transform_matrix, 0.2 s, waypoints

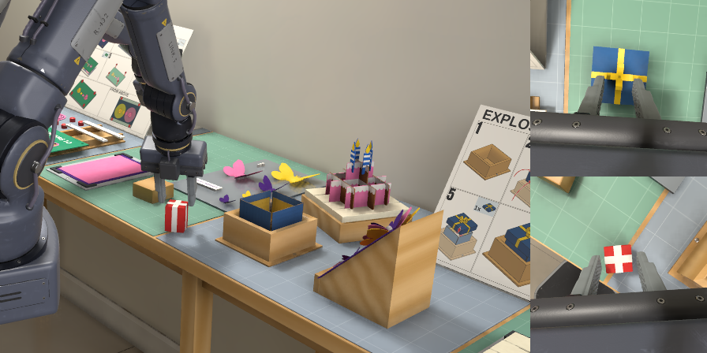R 444 48 66, 22 28 -93, 79 -62 0, 45. L 621 459 76, 41 9 -91, 22 -98 0, 36. Camera -176 -1228 613, 51 80 -33, 85 -52 6
right matrix: 0.579 0.785 0.221 0.444 0.733 -0.619 0.280 0.048 0.357 0.000 -0.934 0.066; gripper: 0.045
left matrix: 0.883 0.220 0.415 0.621 0.200 -0.975 0.093 0.459 0.425 0.001 -0.905 0.076; gripper: 0.036

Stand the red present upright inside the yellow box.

right matrix: 0.578 0.786 0.221 0.445 0.734 -0.619 0.281 0.050 0.358 0.000 -0.934 0.048
